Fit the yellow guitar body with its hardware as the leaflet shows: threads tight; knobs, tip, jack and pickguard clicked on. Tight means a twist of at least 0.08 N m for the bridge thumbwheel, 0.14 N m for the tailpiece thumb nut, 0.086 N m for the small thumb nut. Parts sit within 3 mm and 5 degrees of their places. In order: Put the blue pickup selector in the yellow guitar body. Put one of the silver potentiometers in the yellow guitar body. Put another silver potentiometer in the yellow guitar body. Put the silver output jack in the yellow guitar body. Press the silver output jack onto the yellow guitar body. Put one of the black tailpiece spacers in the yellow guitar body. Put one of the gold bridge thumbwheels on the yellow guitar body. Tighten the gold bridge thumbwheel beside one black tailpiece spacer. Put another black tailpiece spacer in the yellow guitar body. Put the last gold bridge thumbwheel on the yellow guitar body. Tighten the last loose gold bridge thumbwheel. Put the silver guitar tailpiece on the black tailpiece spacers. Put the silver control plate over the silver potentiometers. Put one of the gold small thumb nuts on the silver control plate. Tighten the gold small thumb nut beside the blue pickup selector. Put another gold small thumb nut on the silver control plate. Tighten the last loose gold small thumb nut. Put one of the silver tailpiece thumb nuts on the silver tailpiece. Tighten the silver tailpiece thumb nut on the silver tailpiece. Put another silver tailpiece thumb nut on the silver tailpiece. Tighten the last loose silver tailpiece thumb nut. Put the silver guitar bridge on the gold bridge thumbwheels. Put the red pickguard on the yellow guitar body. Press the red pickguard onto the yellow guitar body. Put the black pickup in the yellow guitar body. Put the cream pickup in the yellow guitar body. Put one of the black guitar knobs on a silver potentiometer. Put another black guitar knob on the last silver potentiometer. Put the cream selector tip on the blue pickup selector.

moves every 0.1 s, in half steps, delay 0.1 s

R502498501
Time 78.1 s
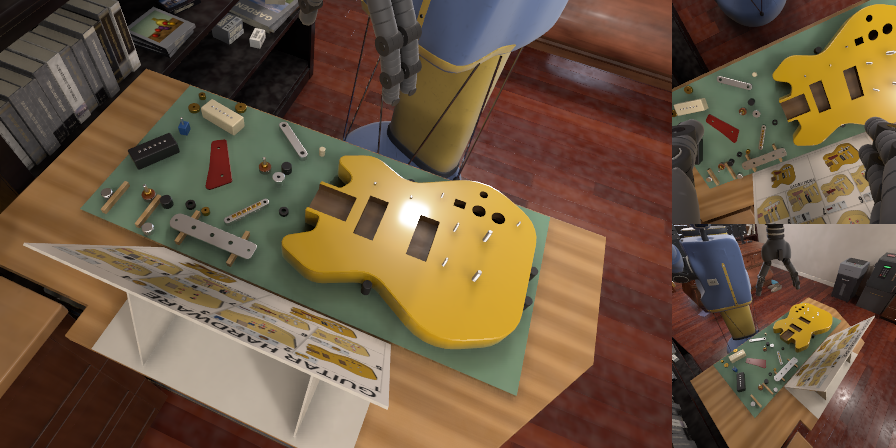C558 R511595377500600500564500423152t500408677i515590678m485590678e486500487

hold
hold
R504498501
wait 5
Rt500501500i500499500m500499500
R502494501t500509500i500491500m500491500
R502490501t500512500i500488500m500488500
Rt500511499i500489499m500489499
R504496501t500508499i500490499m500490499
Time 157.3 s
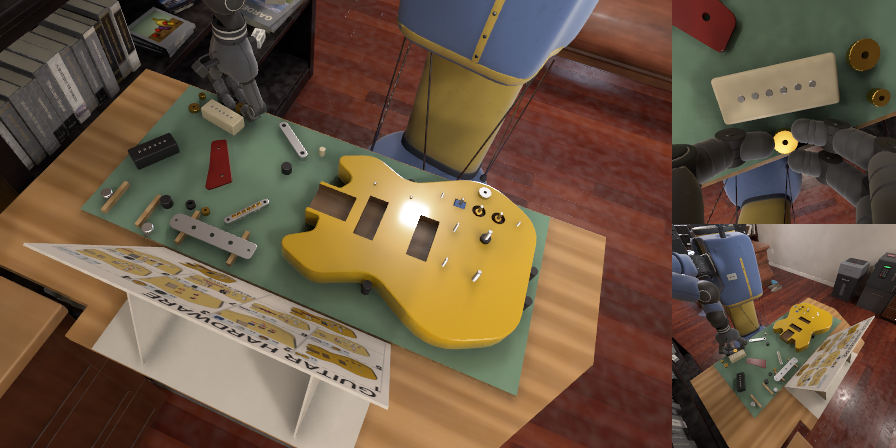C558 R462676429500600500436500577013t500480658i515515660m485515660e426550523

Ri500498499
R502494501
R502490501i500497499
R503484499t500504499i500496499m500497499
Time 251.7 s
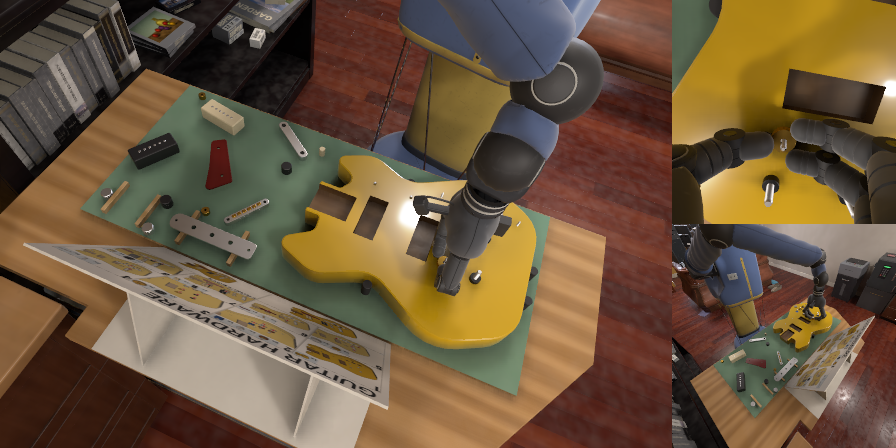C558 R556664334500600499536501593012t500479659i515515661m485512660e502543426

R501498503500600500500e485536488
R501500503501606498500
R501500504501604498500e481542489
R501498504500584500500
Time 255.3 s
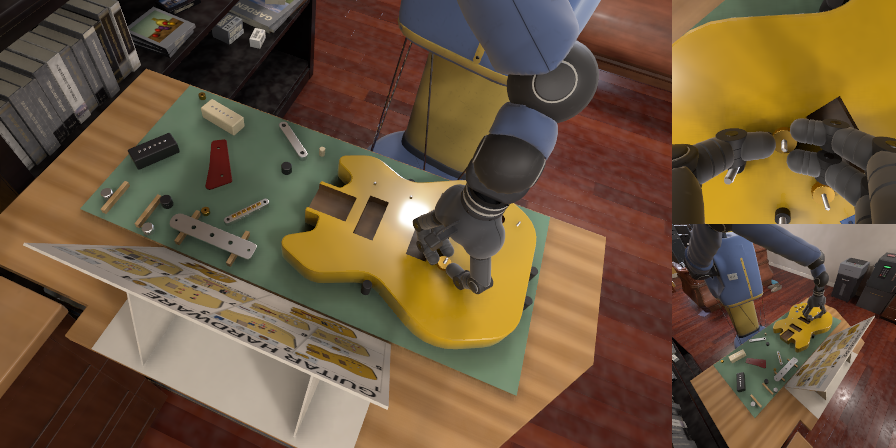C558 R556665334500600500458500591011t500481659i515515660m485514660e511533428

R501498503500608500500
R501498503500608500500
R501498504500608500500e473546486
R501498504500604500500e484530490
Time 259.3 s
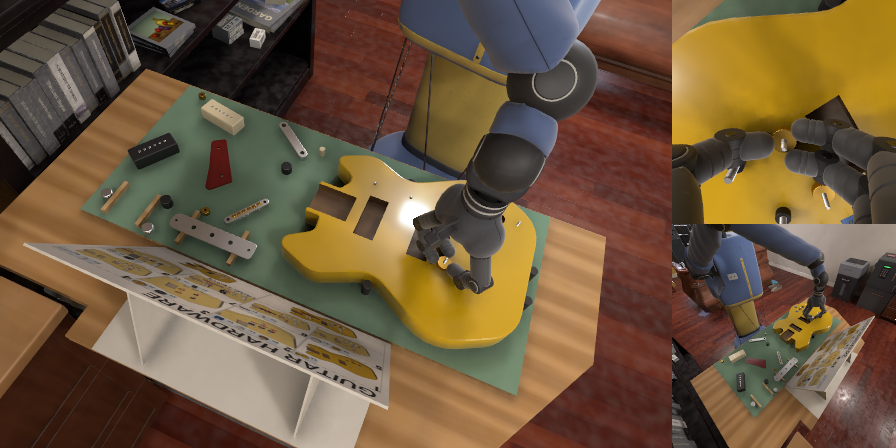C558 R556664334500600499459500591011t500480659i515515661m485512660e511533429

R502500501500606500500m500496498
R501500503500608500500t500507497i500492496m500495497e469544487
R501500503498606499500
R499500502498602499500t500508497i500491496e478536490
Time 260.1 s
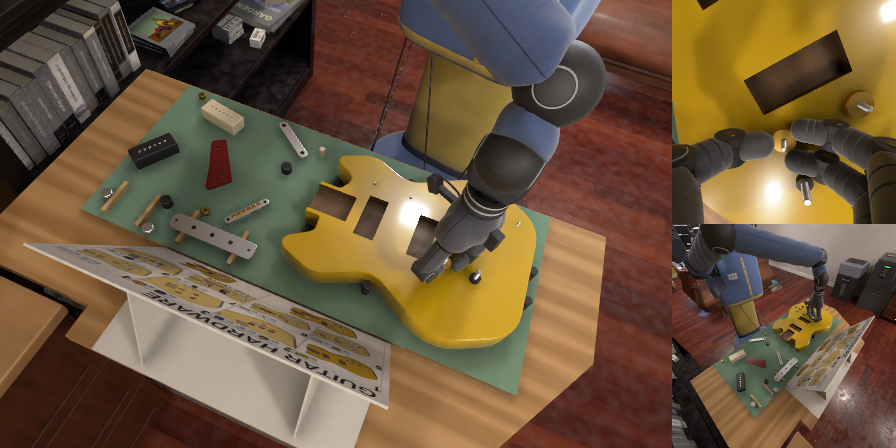C558 R556664334500600499586501551011t500480659i515515661m485512660e500547425

R501500504500558500500e489524494
hold
hold
hold
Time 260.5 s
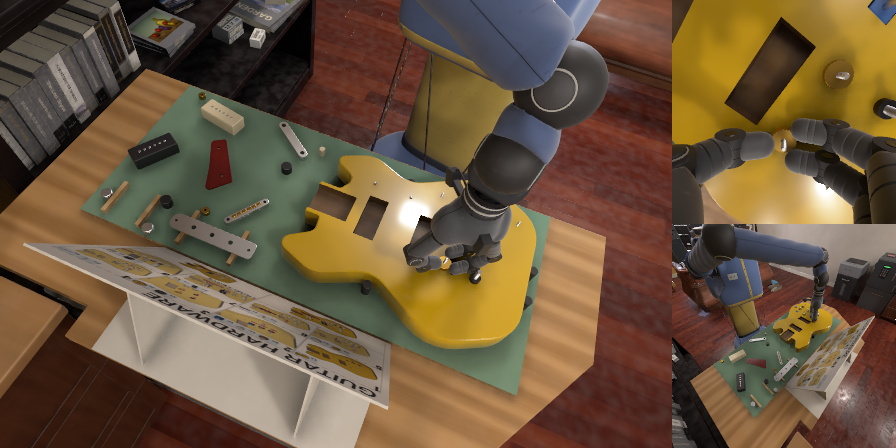C558 R556664334499600500598501518011t500480659i515515661m485512660e498551424

Rt500504499i500496498m500497499e502498501
R501498504500490500500t500499500i500500501m500501500e508488503
R501496503500454500500t500498500i500502500m500502500e513476505
R501494503500418500500t500497500i500503500m500503500
R501494503500396500500t500496500i500504500m500503500e525462509
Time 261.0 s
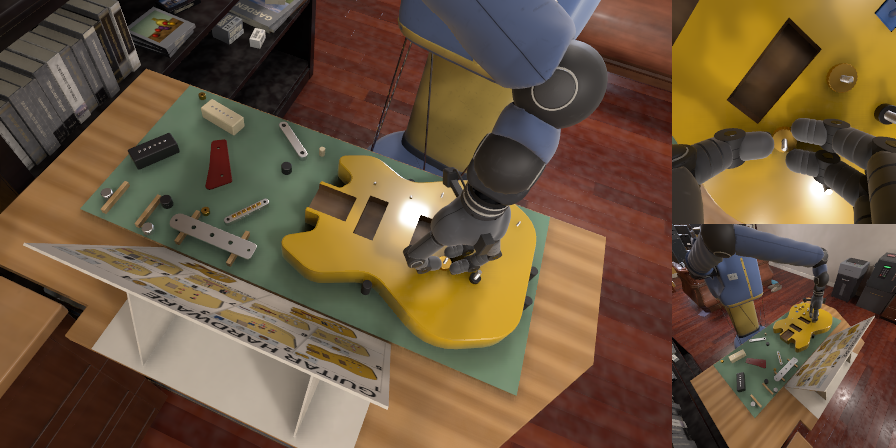C558 R556664334500600500595500530013t500479659i515516662m485513660e500548425

R501494503500392500500t500499500i500503500
R501494503500388500500t500501500m500502500
R501496503500390500500m500504500e533460509
R502498501500390500500t500502500i500500499
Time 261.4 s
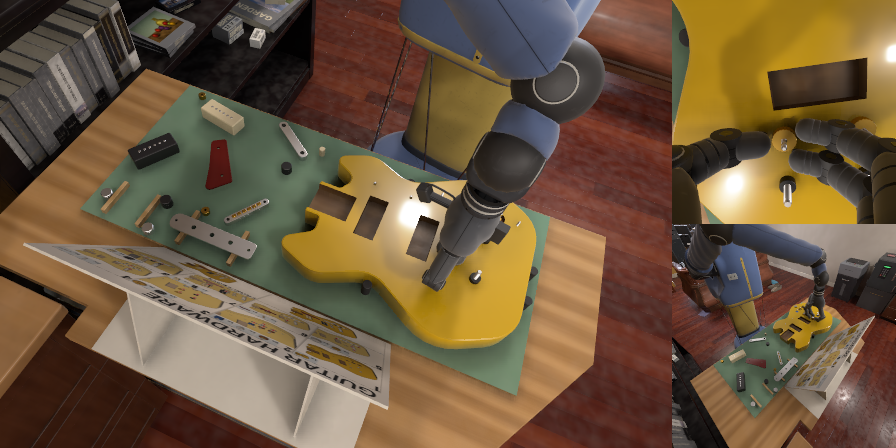C558 R556664334500600500548500588018t500477659i515520662m485516660e505540427

R504500501500388500500
R504502501500388500500i500500499
R502504501500388500500e544466507
R501502503498416499500
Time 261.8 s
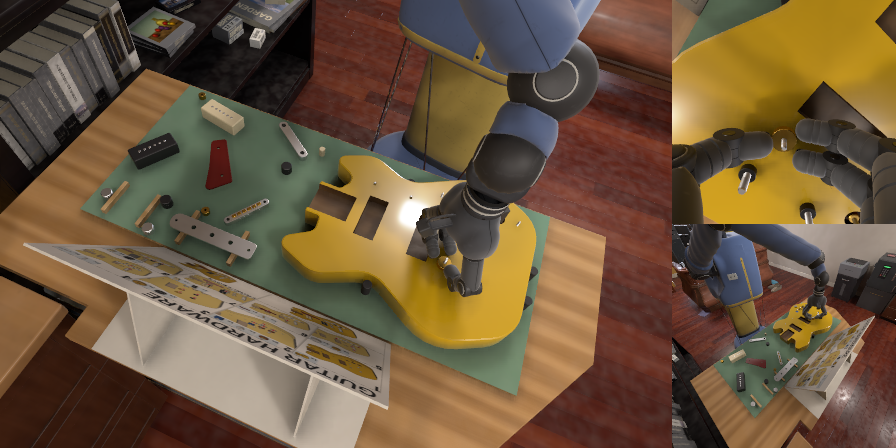C558 R556664334500600500469500595018t500479659i515519661m485519660e513531429

R501498503498460499500
hold
R502500501500500500500t500501500
hold
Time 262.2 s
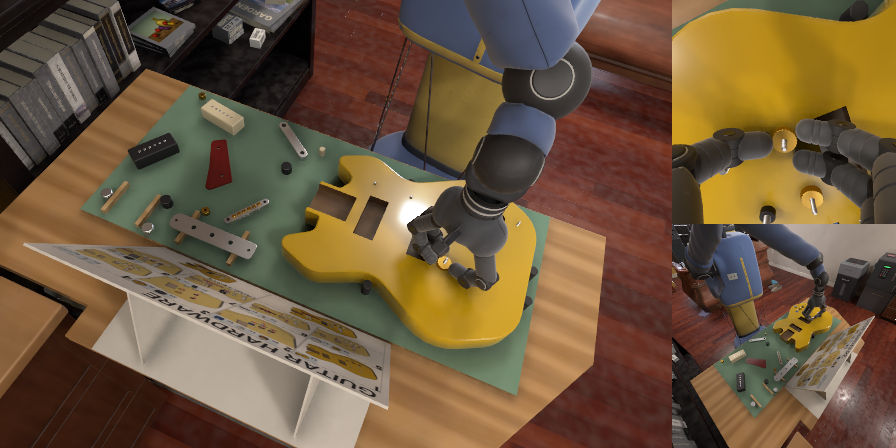C558 R556665334500600500436500577018t500479659i515519660m485519660e518527430

Ri500499500m500499500
Ri500495500m500495500
R501498503e491512495
R501498503499502502500i500495500m500495500e486518493
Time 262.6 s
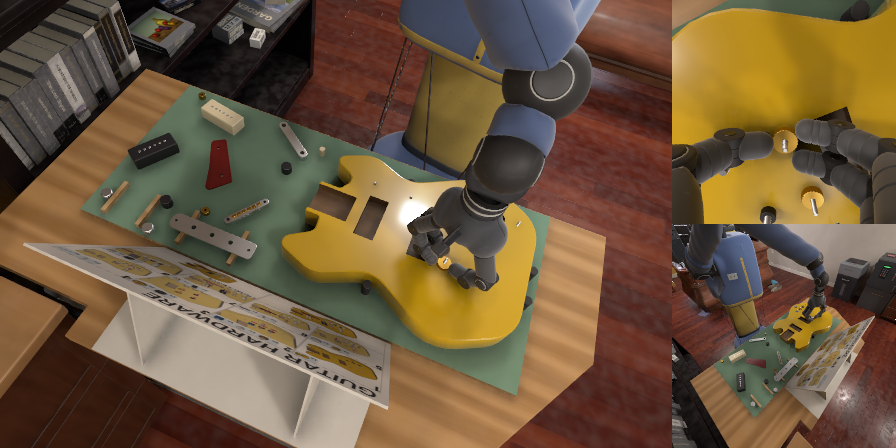C558 R556665334500600500436500577016t500479659i515518660m485518660e518527430

Ri500499500m500494500e484520492
R501498503500502500500m500494500
R504498501500504500500i500500499m500494499
R504500501500510500500t500503499i500498499m500498499
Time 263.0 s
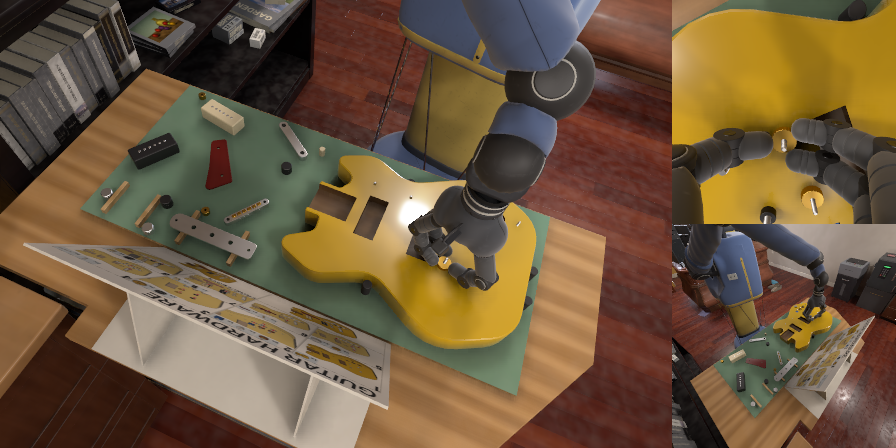C558 R556665334500600500437500578013t500479659i515516661m485512661e515530429

R502500501500520500500t500505498i500496498m500498498
R502500501500546500500m500498498
R502500501500578500500t500505498i500494498m500497498
R502500501500600500500t500506498m500496498
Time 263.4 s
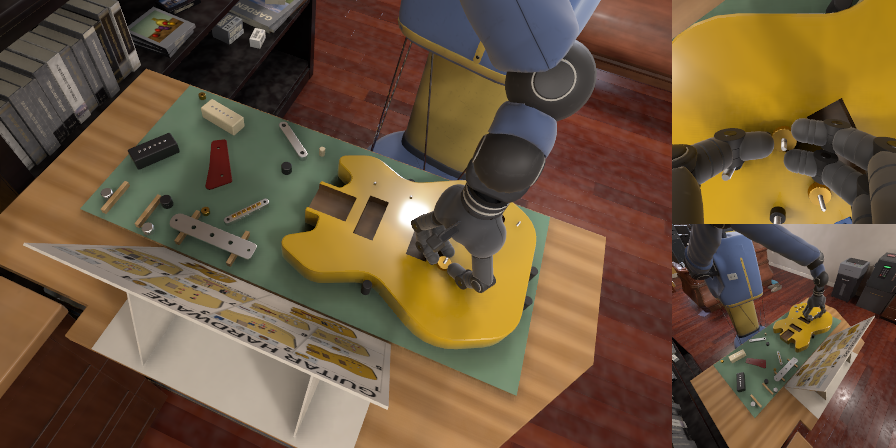C558 R556665334500600500451500587011t500480659i515516660m485511661e513532429

R499500502500608500500t500506497i500494497
R499500502500610500500e469546485
R499500502500608500500
R501500503500602500500t500507497i500493497m500495497
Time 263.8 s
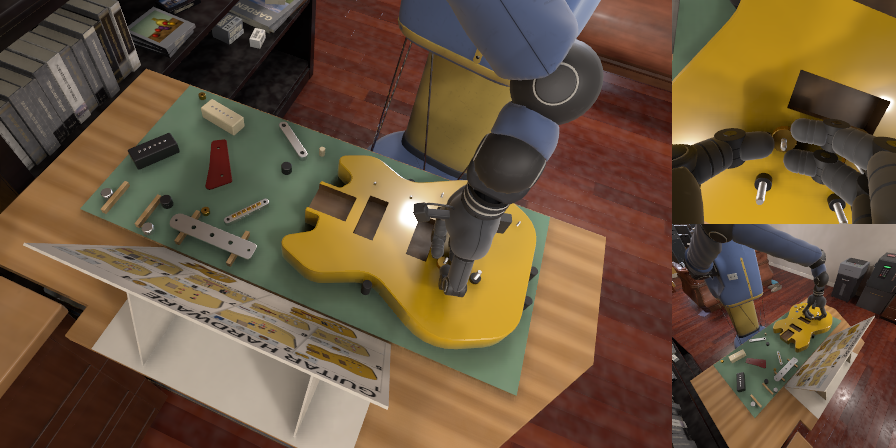C558 R556664334500600500524500597011t500480659i515515661m485511661e505540427

R499500504500592500500e486528491
R501500504500590500500
R500500506500598500500
R500500506500594500500e480540491
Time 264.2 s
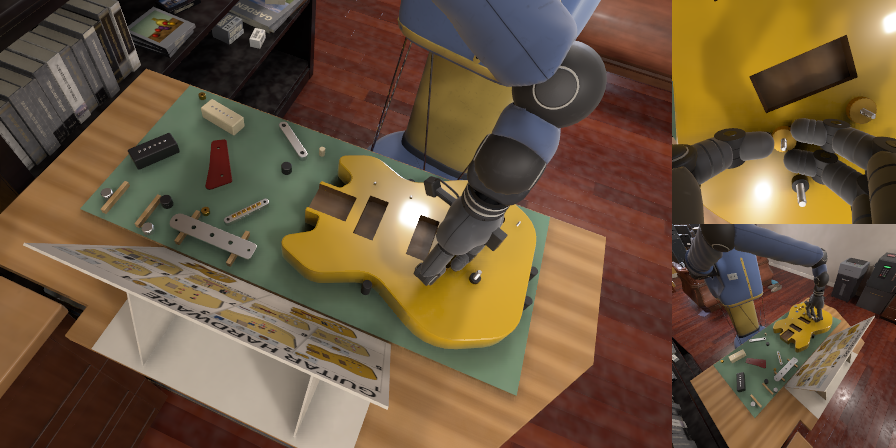C558 R556664334500600500581501559011t500480659i515515661m485511661e501546425

R500500506500560500500t500508496i500493496m500494497
hold
hold
Rm500494497
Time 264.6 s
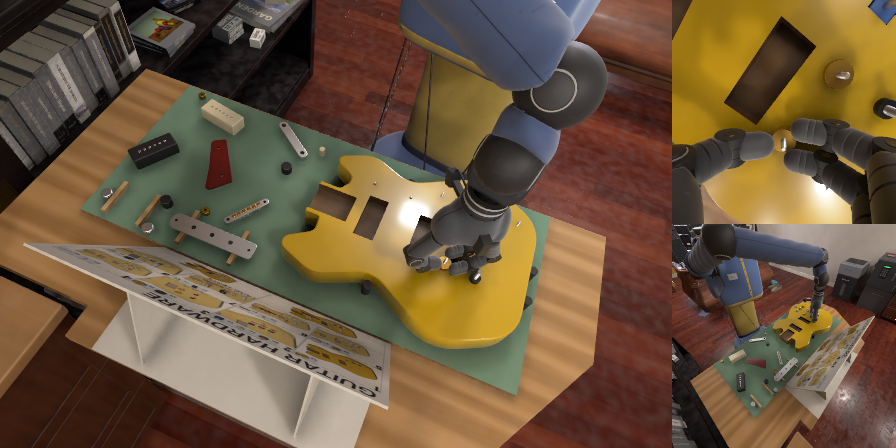C558 R556664334500600500598500518011t500480659i515515661m485511661e498551424

Rt500504498i500496498m500497498
R501500504500490500500t500499500i500501500m500501500
R501498504500454500500t500498500i500502500m500502500
R501494504501418503500t500497500i500503500m500503500
R501492504501400503500t500496500i500504500m500504500e530460506
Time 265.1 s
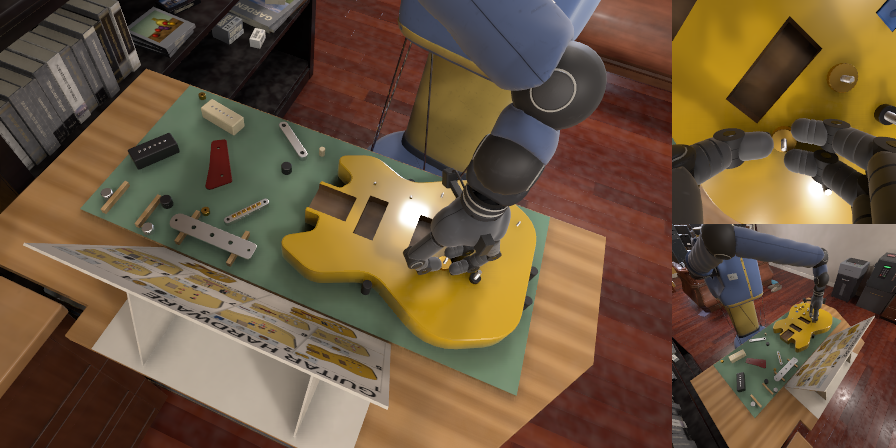C558 R556664334500600500595500531012t500479658i515516661m485512661e499550424

R501492503500394500500t500499500e529456508
R499494502500392500500t500501500m500502500e528460510
R500496500500390500500t500502500m500505500
R503498499500390500500t500502500
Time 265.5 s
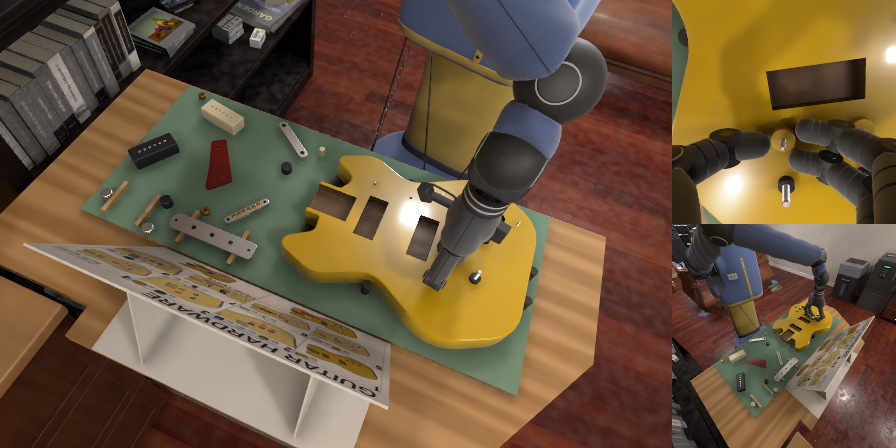C558 R556664334499600500548500588018t500477659i515519661m485516661e505541426

R504500499500388500500t500502500m500503499e538462507
R504502501500390500500i500500499
R503504503500388500500
R501502503500418500500
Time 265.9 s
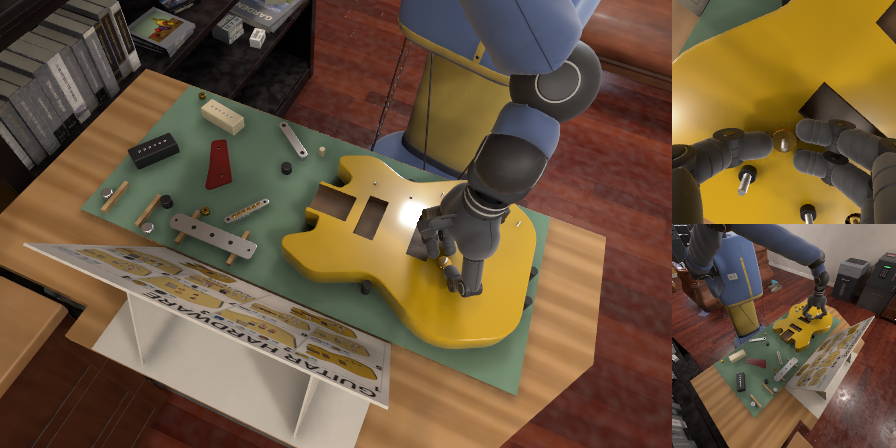C558 R556664334499600500469500595018t500479659i515520661m485519660e513532428

R502498501500460500500
hold
hold
R499498502i500499500m500499500
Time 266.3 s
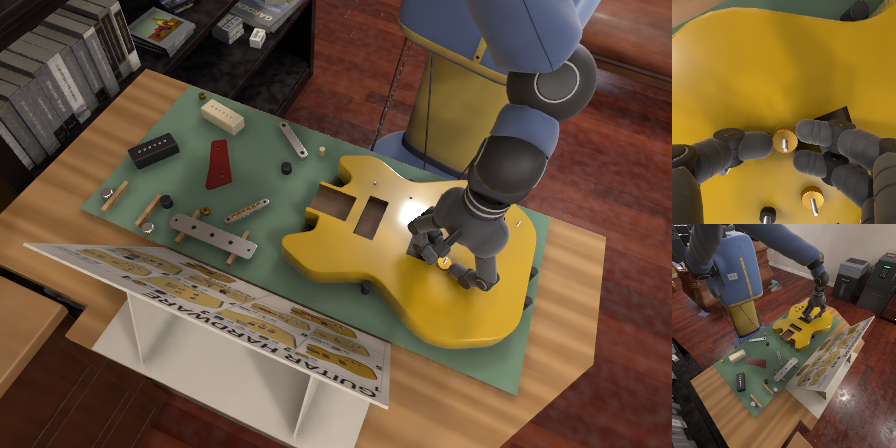C558 R556665334499600500436499577018t500479659i515519660m485519660e517529429

Ri500495500m500495500
R501498503500502500500e487514495
Ri500495500m500495500e479522493
R501500503500504500500i500499500m500495500
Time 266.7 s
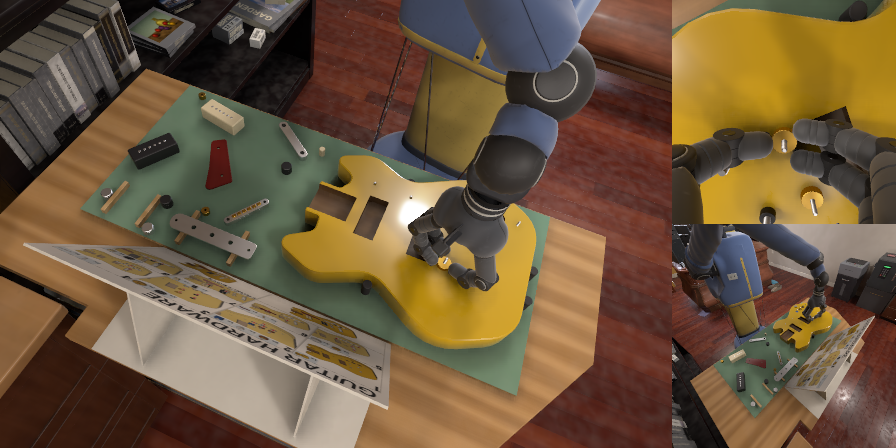C558 R556665334499600500436500577015t500479659i515516660m485516660e516529429

Rm500495500
R504498501498504499500i500501500m500495500
R502498501498512499500m500495500
R502498501500528500500t500503499i500498499m500499499
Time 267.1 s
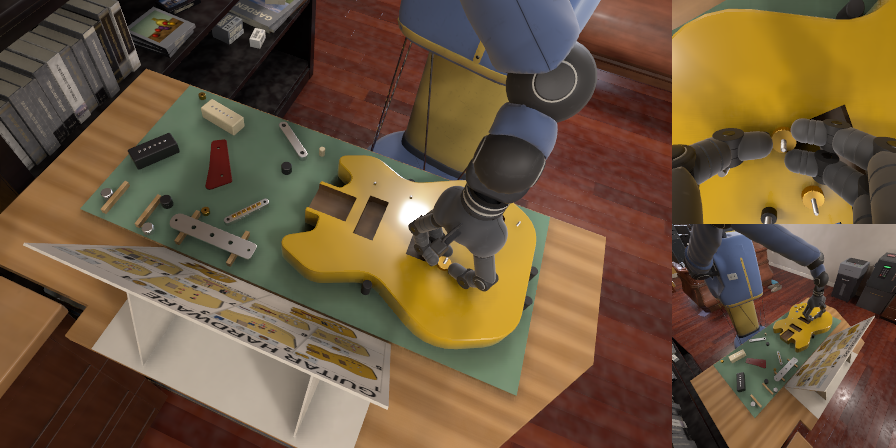C558 R556665334500600500438500579013t500478659i515516660m485511660e513531429

R502500501500560500500t500504498i500497499m500498498
R500500500500590500500i500497499
R499500502501604498500t500505499i500496499m500497498
R499500502501606498500t500505499m500496498
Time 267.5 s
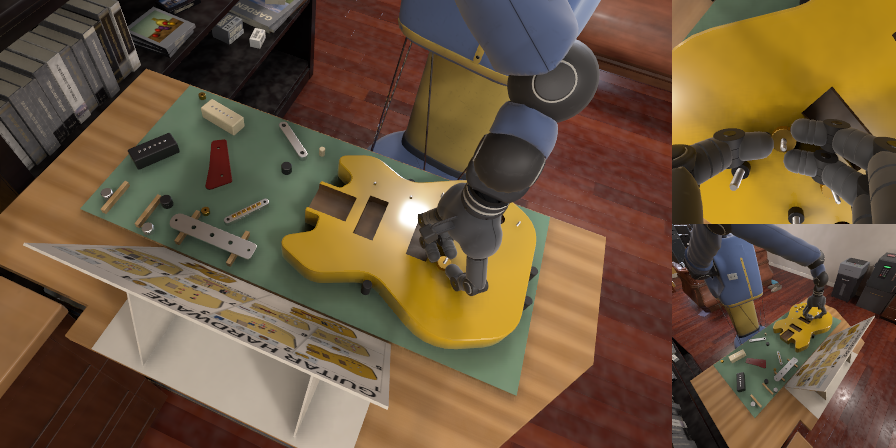C558 R556665334500600499475501597011t500479658i515515660m485511660e508536428

R499500502500608500500t500505498i500496498
R499500502500608500500t500506498i500495498m500495497e479538488
R499500504500600500500e488526492
R499500504500590500500i500494497m500494496
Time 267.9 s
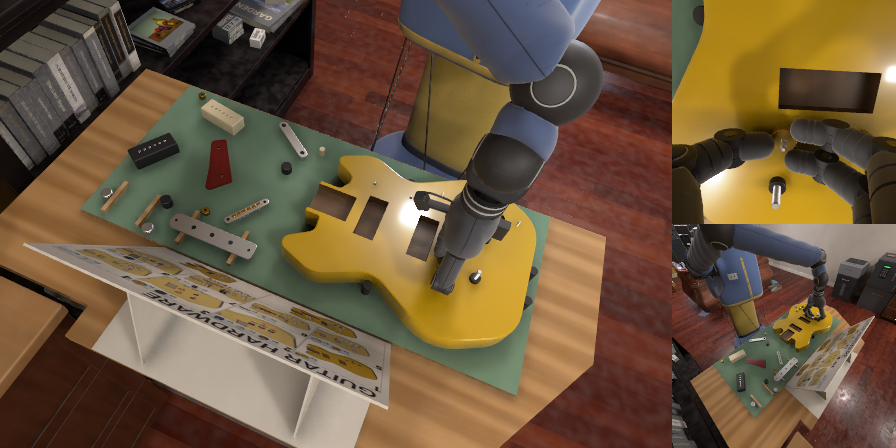C558 R556665334500600499550501587011t500480658i515515660m485512661e501544426

R499500504500592500500t500507497m500493496
R498500506501600498500e481540489
R500500506501582498500
R500500506500542500500
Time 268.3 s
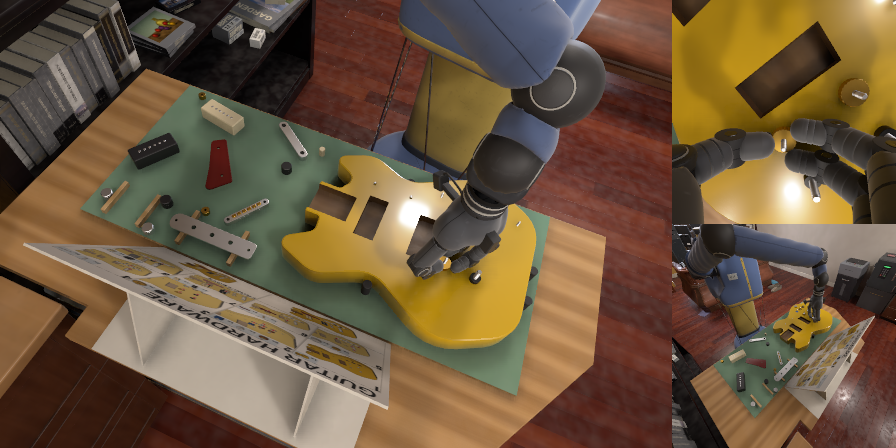C558 R556664334500600499593500536011t500480658i515515660m485512661e498550424

hold
hold
R501500504t500505498i500495497m500495497e505498498
R499500504502490501500t500502499i500498499m500498499e513488500
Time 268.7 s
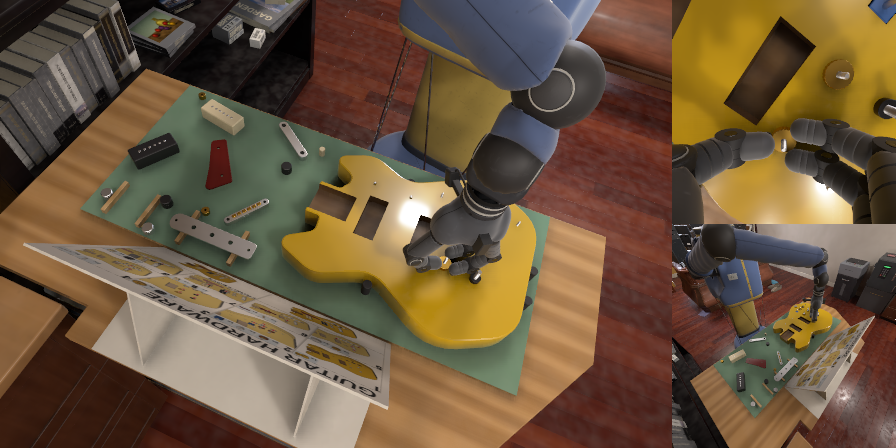C558 R556664334500600499598500517011t500480658i515515660m485512661e497552424

R499498504502454501500t500499500i500501500m500501500
R499494504502418501500t500497500i500502500m500502500
R501494504500398500500t500496500i500503500m500503500e527460507
R501492504500392500500i500503500m500503500
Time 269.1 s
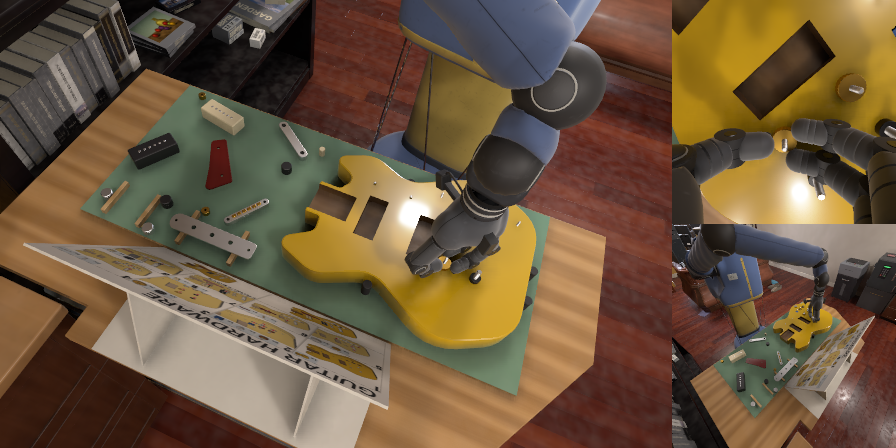C558 R556664334500600500593500538012t500480658i515516661m485513661e500548425

R501494503500390500500t500501500
R502496501500390500500i500502500m500502500
R502498501500390500500m500504499e538462507
R502500501500388500500m500503499
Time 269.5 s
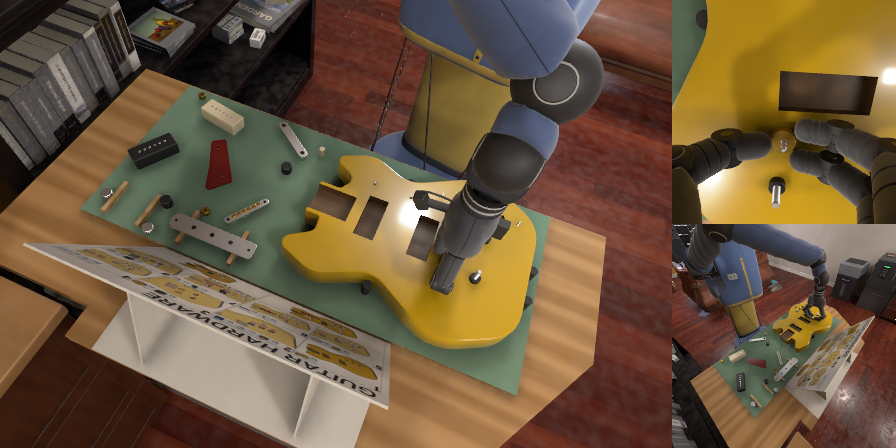C558 R555664334500600500531500595017t500478658i515519661m485516661e507538427

R502502501500388500500
R503504503500388500500
R503504503500416500500e535476504
R500498500498458499500
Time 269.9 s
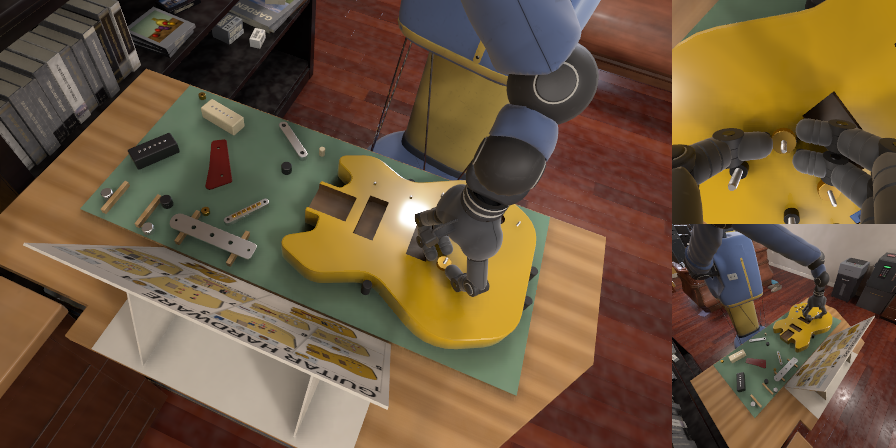C558 R556665334499600501451499587018t500479658i515520661m485519660e515530429

Rt500501501
R501498503
R503498503500502500500i500498499m500499499
Ri500494500m500495500
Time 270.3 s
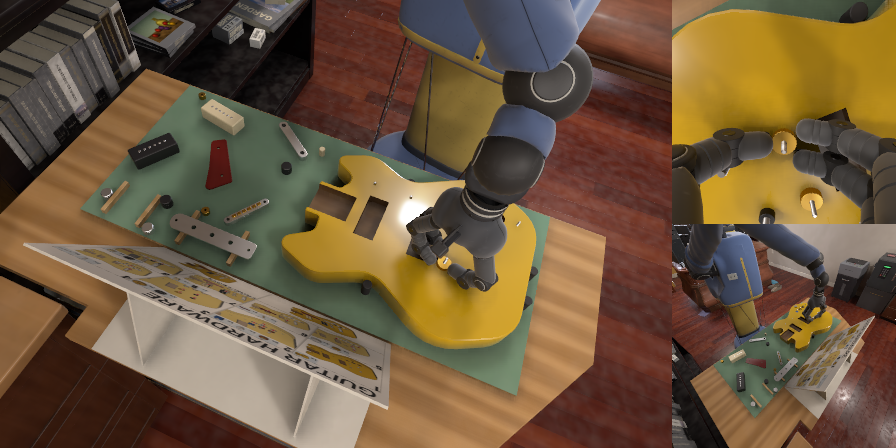C558 R556665334500600500436500577018t500479659i515520661m485519660e517528430

R504500501500502500500i500494500e490516492
Rt500500499i500495500m500495500e484520492
R501500503500502500500i500499500m500495500e482522491
Ri500499499m500495500e487518493
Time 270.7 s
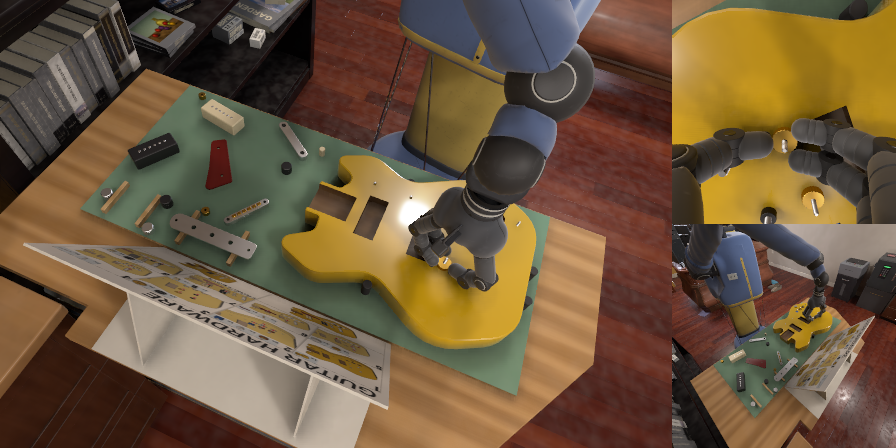C558 R556665334500600500437500578014t500479659i515515661m485515660e516529429

R503498503500502500500m500495500
R504498501500510500500t500502500i500498499m500499499
R504498501500520500500t500505498i500496498m500498498
R504498501500546500500t500508497i500494497m500496497
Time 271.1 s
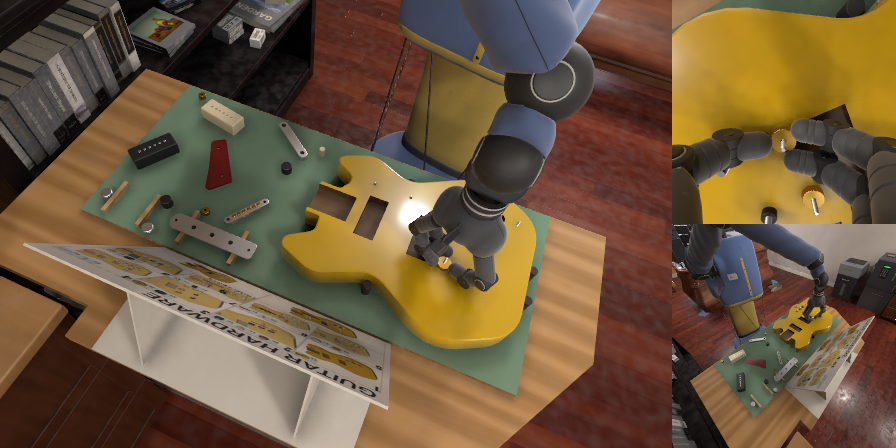C558 R556665335500600500440500580012t500478659i515515660m485511661e514531429

R502498501500578500500i500493497m500495497
R502498501500600500500t500507497
R502498501500608500500
R501498503500610500500e471544486
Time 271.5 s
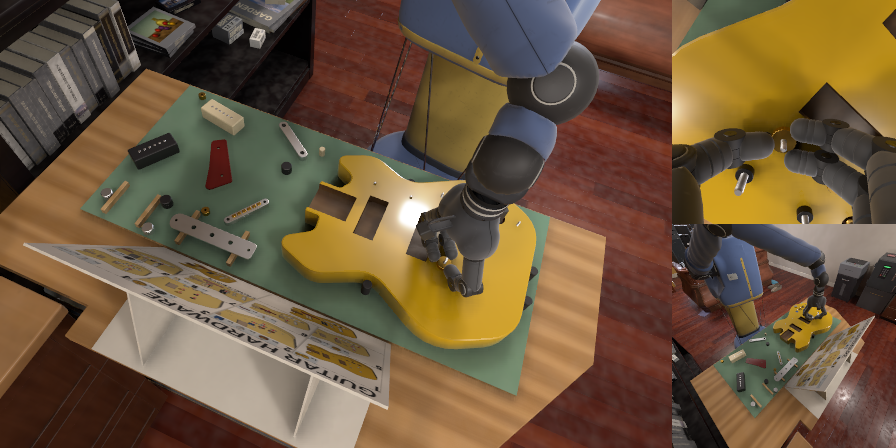C558 R556665334500600500485500599011t500480658i515515661m485511660e508537427

R501500503500608500500
R501498503500602500500e481534489
R501498504500594500500e486528491
R501498504500588500500
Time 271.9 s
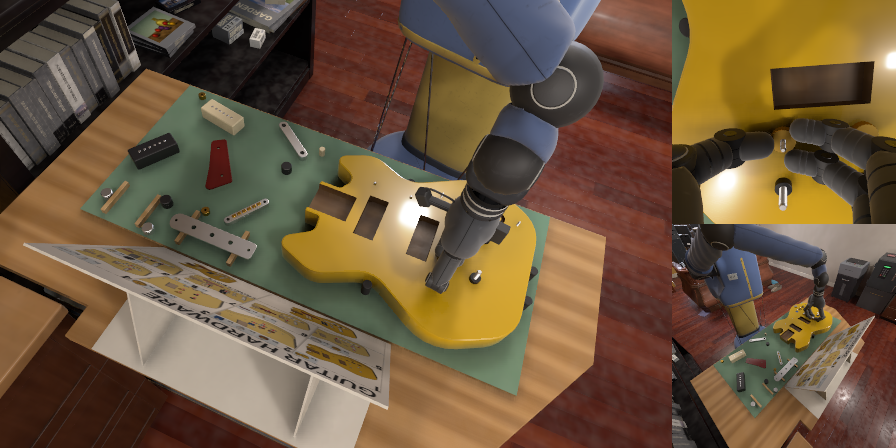C558 R556665334500600500559500581011t500480658i515514661m485511660e502545426

R501498504500596500500
R500498506500592500500e482538490
R500498506500558500500
hold
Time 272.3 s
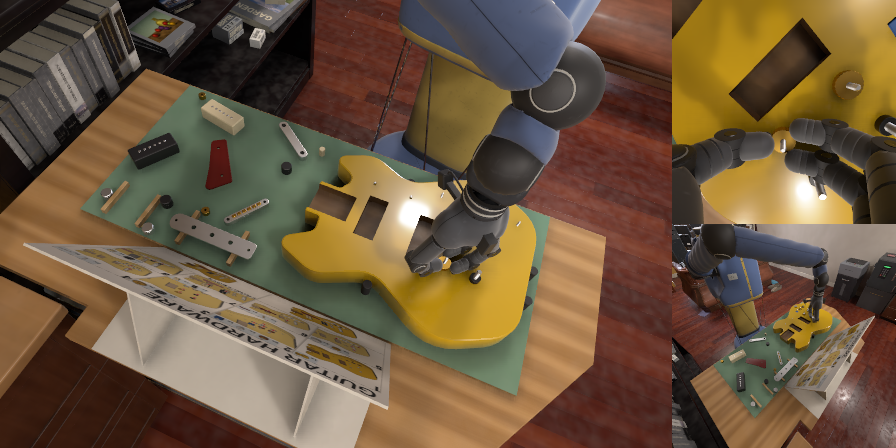C558 R556665334500600500596500527010t500480658i515514661m485512661e498551424

hold
hold
R501498504t500503498i500497498m500497498e510494497
R501498503502488501500t500499500i500501500m500501500e515486499
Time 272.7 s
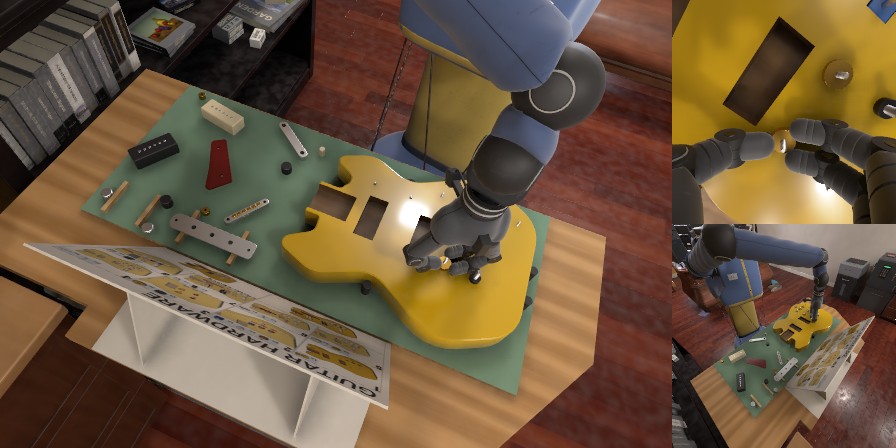C558 R556665334500600500599500517010t500480658i515514661m485512661e497552424

R501496503502454501500t500498500i500502500m500502500
R501494503500418500500t500497500i500503500m500503500e523466506
R499492502500396500500t500497500i500504500m500503500
R499492502500392500500m500503500
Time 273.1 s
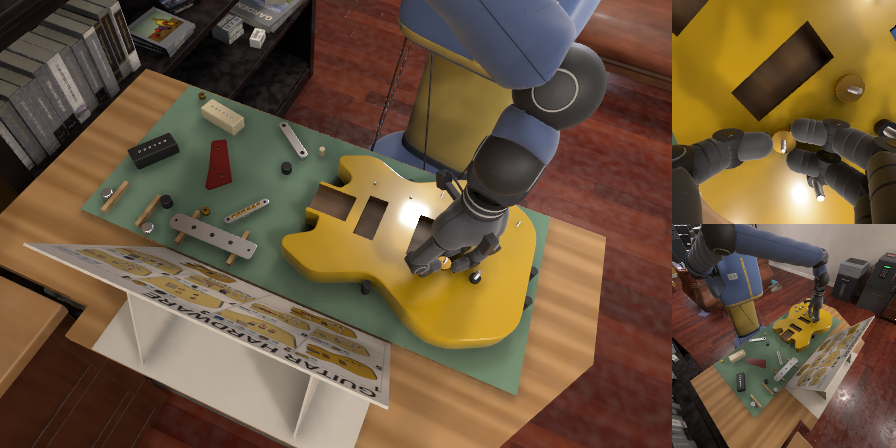C558 R556664334500600501589500546014t500478658i515516661m485514661e501546425

R502494501500392500500t500501500
R502496501500392500500i500502500m500504500e535462508
R502498501500390500500t500502500
R504500501500388500500i500501499
